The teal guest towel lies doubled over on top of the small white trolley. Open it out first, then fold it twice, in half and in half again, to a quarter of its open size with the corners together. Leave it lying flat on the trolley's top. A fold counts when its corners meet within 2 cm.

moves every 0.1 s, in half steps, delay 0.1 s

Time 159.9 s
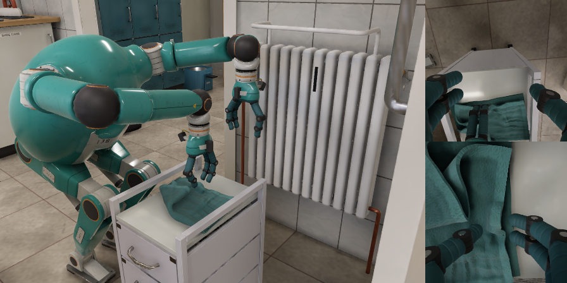C523 R486633484500600500566500575031t500476645i512523647m488523647e437558432 L520600505500600500565500424079t500549645i512453647m488453647e521552580

R499520498t500505500m500494500
R499508498t500505500i500494500m500494500
R498502496t500505500i500494500m500494500
R495502496t500505500i500494500m500494500
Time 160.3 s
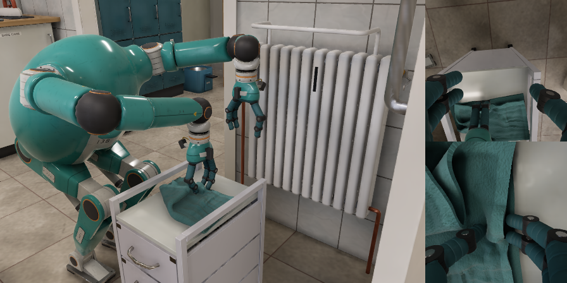C523 R486637484500600500566500575021t500480645i512519647m488518647e437560432 L520600505500600500565500424079t500549645i512453647m488453647e521552580

R494500494t500505500i500494500m500494500
R494500494t500505500i500494499m500494499
R497500495t500505500i500494499m500494499
R497500495t500505500i500495500m500494500
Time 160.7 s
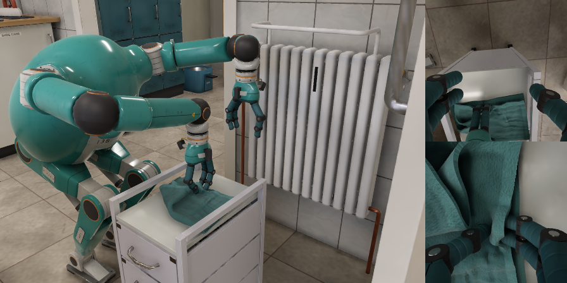C523 R485637483500600500566500575009t500486645i512512647m488512647e436560431 L520600505500600500565500424079t500549645i512453647m488453647e521552580

R494500494t500505500i500495500m500495500
R494500494t500505500i500496500m500495500
R495500496t500506500i500495500m500493499
Rt500506499i500495500
